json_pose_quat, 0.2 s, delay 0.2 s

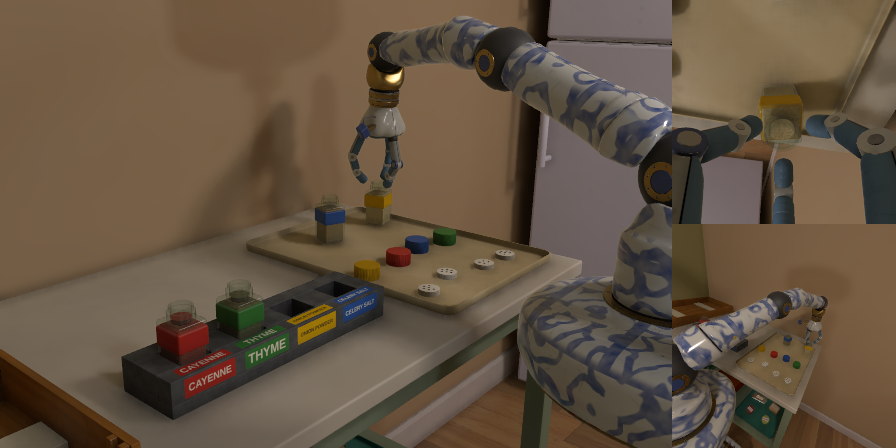R 699 -191 105, 9 -4 -99, 96 -25 10, 43, tips 0 -29 147, 26 15 146, -25 14 147. Base. Camera -204 930 444, 64 -71 -29, -74 -67 0
{"arm": {"position": [0.699, -0.191, 0.105], "rotation": [0.045, 0.791, 0.609, 0.023], "gripper": 0.043, "thumb": [0.000, -0.029, 0.147], "index": [0.026, 0.015, 0.146], "middle": [-0.025, 0.014, 0.147]}, "base": [0.000, 0.000, 0.000]}

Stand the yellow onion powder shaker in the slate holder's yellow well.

{"arm": {"position": [0.699, -0.191, 0.092], "rotation": [0.043, 0.792, 0.609, 0.022], "gripper": 0.032, "thumb": [0.000, -0.028, 0.147], "index": [0.020, 0.012, 0.146], "middle": [-0.018, 0.010, 0.147]}, "base": [0.000, 0.000, 0.001]}
